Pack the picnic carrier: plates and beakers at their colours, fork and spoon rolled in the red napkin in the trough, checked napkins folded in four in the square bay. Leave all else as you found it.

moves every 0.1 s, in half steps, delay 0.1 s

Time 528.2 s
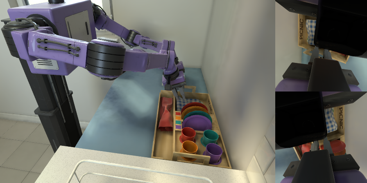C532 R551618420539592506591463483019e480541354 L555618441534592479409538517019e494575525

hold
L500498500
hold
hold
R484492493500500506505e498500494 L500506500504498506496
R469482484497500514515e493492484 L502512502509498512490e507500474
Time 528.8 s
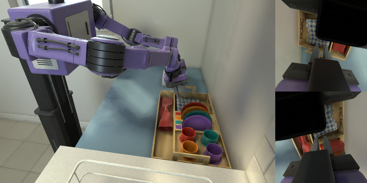C532 R551616420536593507592466482019e480540354 L556616442531593480408534517019e495573524

R443470473497502524500e489478473 L502520502517496521500
R426464464496502532510e486472465 L502528502521496527500
R412464458494502534500e478468461 L502532500521496527500
R406472455494502534510 L500536500517498523500
R402482453495502528500 L498542498513498519500
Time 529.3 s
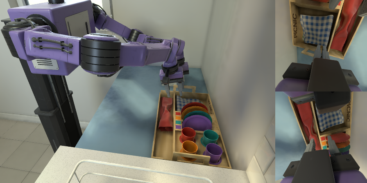C532 R541611414521598505596480482044e477536349 L556620442518598490404519518008e498572516

R400490453495502526510 L498544498509500514503
R398498451495502522500e464486450 L498546500508500510503
R402500451495500522509 L498544500506500508496
R408506452495500516500 L498540498506500506500
R418508454496500510509 L500536500e495510480
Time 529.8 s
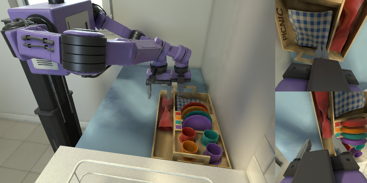C532 R521609405505600502598496481073e471531339 L556629442507600497402508519004e499572508

R426510456498500506500 L500530500
R430512457498500504508 L500528500
R432514457 L500526500
R436514459500500502504e446508453 L500526500
R446512465e454510464 L500522500
